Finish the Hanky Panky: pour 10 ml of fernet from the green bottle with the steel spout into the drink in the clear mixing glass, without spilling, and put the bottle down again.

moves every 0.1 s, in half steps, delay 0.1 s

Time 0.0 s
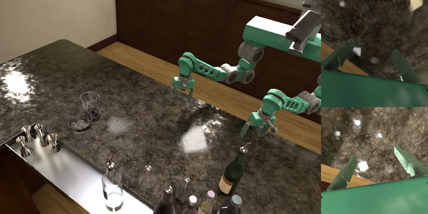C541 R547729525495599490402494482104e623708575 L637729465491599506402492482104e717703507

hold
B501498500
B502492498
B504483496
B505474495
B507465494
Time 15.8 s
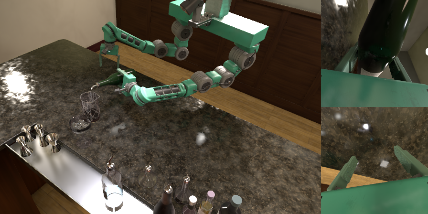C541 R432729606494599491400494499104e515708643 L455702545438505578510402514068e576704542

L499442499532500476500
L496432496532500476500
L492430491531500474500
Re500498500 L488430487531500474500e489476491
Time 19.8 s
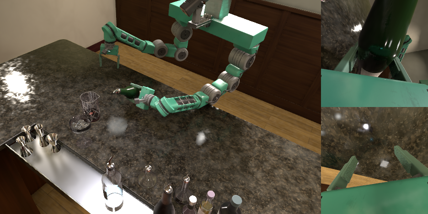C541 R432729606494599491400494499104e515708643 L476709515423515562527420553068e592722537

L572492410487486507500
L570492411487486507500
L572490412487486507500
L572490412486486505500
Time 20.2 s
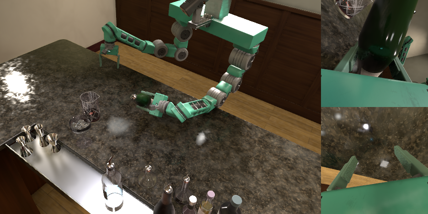C541 R432729606494599491400494499104e515708643 L491707497416517552525427564068e601725534

L570492411486486505500
L570492411486486505500
L573492411486486505500
L572490412486486505500
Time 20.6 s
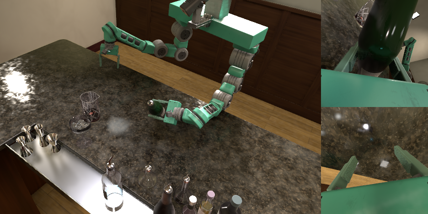C541 R432729606494599491400494499104e515708643 L507706479411519541520436574068e608726530

L572490412486486505500
L572492412486486502500
L573494411486486502500
L572492410486486502500
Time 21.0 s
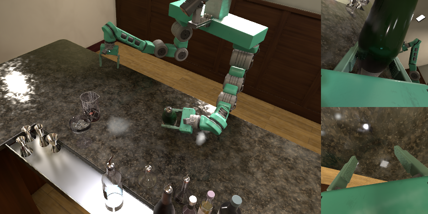C541 R432729606494599491400494499104e515709643 L522705462407521530514445582068e615725525

L570494411486486502500
L572492412483484502500
L573494411483484502500
L575494410483484502500
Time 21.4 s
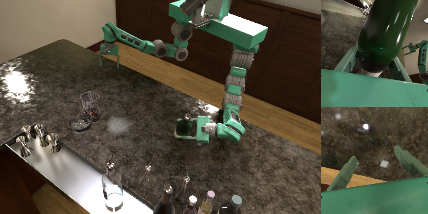C541 R432729606494599491400494499104e515709643 L537704444404522517506455589068e621722519

L575496407484484501500
L575496410483484499500
L575496410482482498500
L575498410480482499500
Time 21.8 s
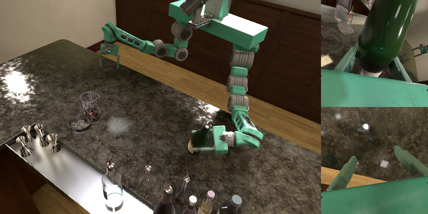C541 R432729606494599491400494499104e515709643 L553704425403523504496467594068e627718513

L575500410480482499500
L575502407479480498500
L575502407478478496500
L573506408476476495500
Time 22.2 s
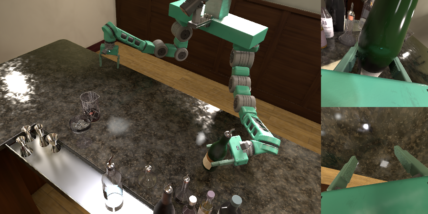C541 R432729606494599491400494499104e515709643 L571705404404524485481484597068e635711506

L567512417475476493500
L557518429475476493500
L536526453485484495500
L518534475
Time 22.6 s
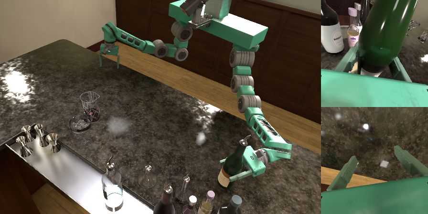C541 R432729606494599491400494499104e515709643 L583708391408525468467499594068e639710504

L505530490
L502522496
L499514499
L499508499
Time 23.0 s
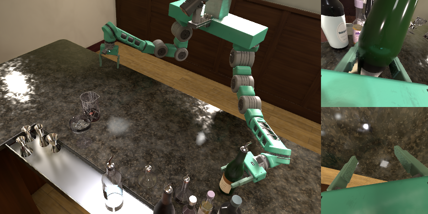C541 R432729606494599491400494499104e515708643 L584715389409525467466500594068e639711504

hold
L500502500500500500500
hold
hold
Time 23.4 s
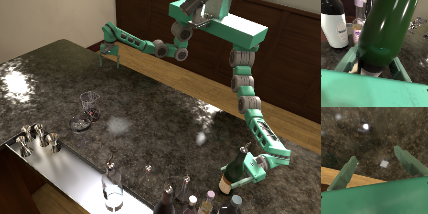C541 R432729606494599491400494499104e515708643 L584715389409524467466500594068e639711504

L500498500
hold
hold
hold
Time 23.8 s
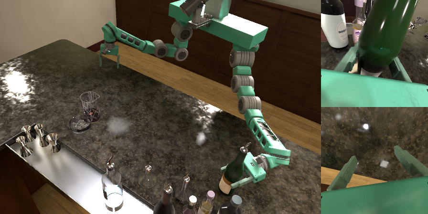C541 R432729606494599491400494499104e515709643 L584715389409524467466500594068e639711504

hold
hold
hold
hold
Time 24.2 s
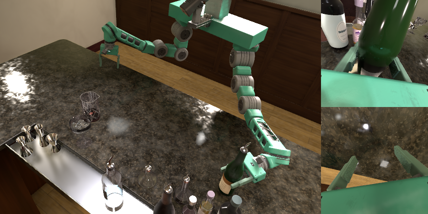C541 R432729606494599491400494499104e515709643 L584715389409524467466500594068e639711504

L500498500500500500521
L500500500
hold
hold
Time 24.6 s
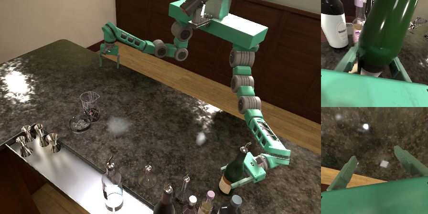C541 R432729606494599491400494499104e515708643 L584715389409524467466500594068e639711504

hold
hold
L500502500
hold
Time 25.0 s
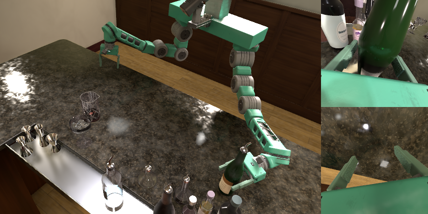C541 R432729606494599491400494499104e515708643 L584715389409524467466500594090e639711504

L500500500500500500515
L507500502
L515500505
L531494510
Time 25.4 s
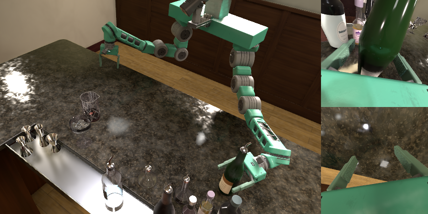C541 R432729606494599491400494499104e515709643 L585715389409524467466500594104e640712504

L549488518
L563482521
L570482523
L570480523
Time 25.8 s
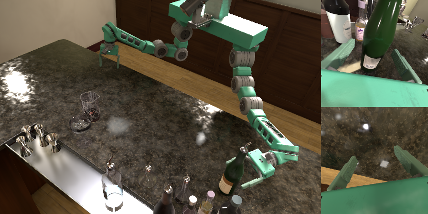C541 R432729606494599491400494499104e515708643 L595713393409524467466500594104e643714507

L568480524
L557484521
L542488516
L524492508
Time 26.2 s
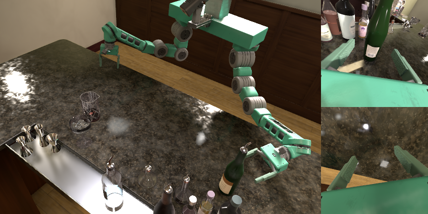C541 R432729606494599491400494499104e515708643 L608709398409524467466500594104e649716509

hold
hold
hold
hold
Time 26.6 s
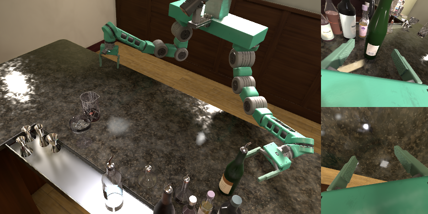C541 R432729606494599491400494499104e515708643 L611708399409524467466500594104e651716510

hold
hold
hold
hold
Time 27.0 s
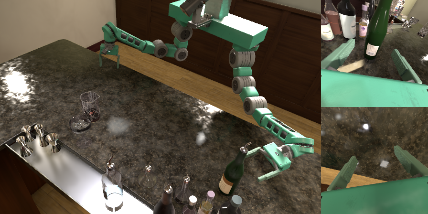C541 R432729606494599491400494499104e515708643 L610708399409524467466500594104e650716510

hold
hold
hold
hold
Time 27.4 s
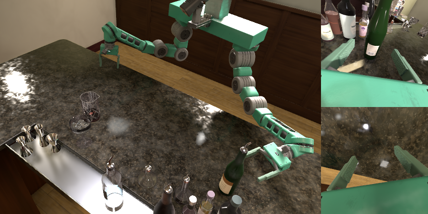C541 R432729606494599491400494499104e515708643 L610708399409524467466500594104e650716510

hold
hold
hold
hold
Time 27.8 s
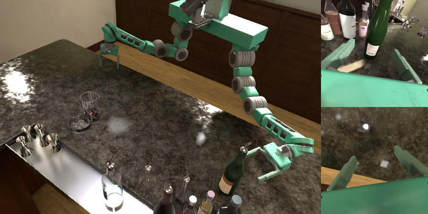C541 R432729606494599491400494499104e515708643 L610708399409524467466500594104e650716510

hold
hold
hold
hold
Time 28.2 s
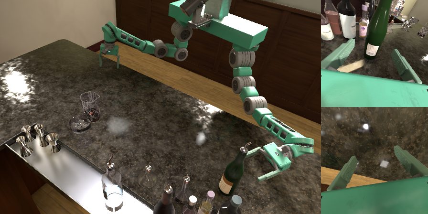C541 R432729606494599491400494499104e515708643 L610708399409524467466500594104e650716510

done
